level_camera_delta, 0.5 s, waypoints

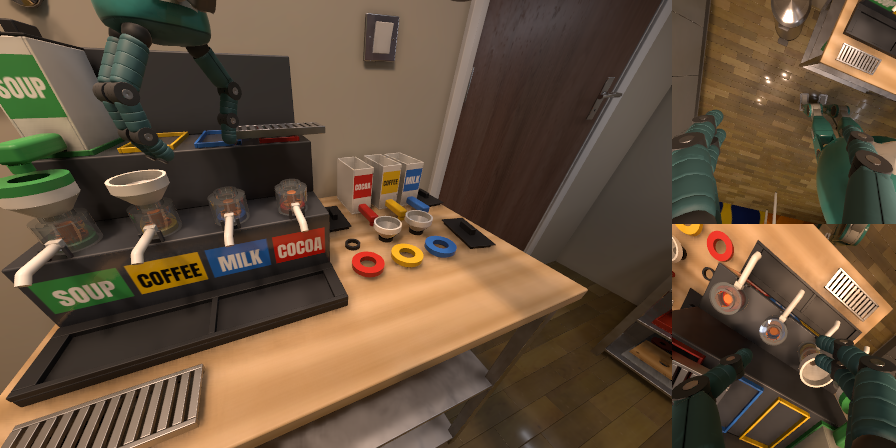R -162 50 274, -1 100 0, -49 0 -87, 69, tips 0 -44 145, 12 43 147, -12 43 147. L -364 -76 -173, 0 100 0, 79 0 61, 126, tips 0 75 145, 12 -74 147, -12 -74 147. Base. Head -38 31. Camera 286, 0 52 85, 100 0 0

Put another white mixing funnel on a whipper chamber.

R680561561500500499501t500500500i500501500m500501500 L500500500500500500500 B500500500
